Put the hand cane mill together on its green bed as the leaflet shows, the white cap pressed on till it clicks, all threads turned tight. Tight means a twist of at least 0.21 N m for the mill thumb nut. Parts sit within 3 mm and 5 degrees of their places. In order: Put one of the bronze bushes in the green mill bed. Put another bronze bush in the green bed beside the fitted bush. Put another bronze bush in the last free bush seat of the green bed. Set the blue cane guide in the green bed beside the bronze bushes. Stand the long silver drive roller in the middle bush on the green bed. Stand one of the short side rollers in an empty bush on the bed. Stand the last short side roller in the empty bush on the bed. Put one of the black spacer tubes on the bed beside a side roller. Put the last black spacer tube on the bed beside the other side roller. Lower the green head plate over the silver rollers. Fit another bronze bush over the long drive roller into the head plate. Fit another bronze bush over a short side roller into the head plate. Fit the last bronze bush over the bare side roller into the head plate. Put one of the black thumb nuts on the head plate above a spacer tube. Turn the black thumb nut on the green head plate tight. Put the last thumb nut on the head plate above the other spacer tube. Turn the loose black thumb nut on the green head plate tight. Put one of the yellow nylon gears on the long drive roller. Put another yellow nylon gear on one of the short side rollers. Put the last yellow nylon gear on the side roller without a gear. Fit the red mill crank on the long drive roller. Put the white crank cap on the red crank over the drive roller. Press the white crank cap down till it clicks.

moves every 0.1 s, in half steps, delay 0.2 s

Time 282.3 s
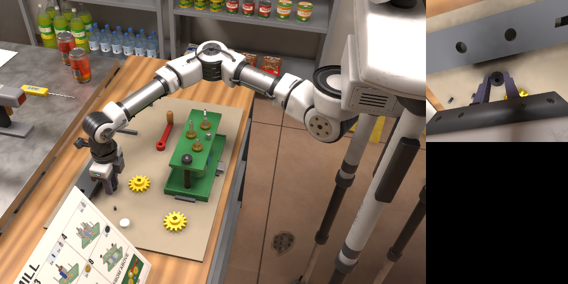C543 R434730444500600500522500598028e504654497

R500490500500498500500
R503472501500496500500
R511456508500484500500
R525448519500464500500e524480528
R537448528500446500500
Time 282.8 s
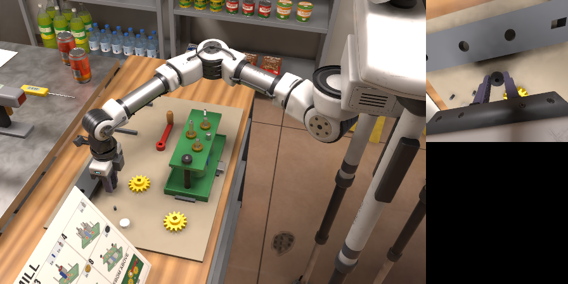C543 R434726444500600500520500598028e505653498

R542452534500436500500
R545458535500432500500
R548462536499430498500
R548464536499430498500
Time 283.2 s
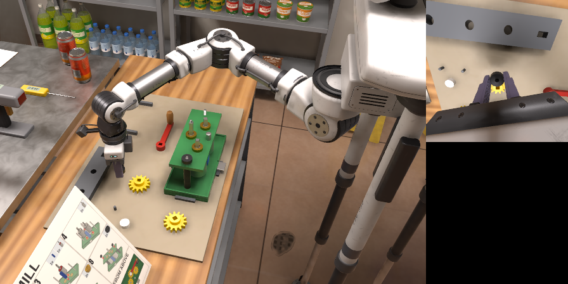C543 R441716450500600500482499598028e511648505

R546468537499428498500
R545470535500428500500
R548470536500428500500
R547470534500430500500
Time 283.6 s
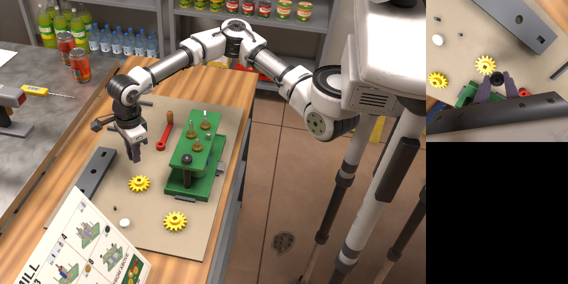C543 R451709457500600500437500578028e520645513

R548472536502430499500
R546474537502430499500
R546474537500428500500
R548476536499428498500
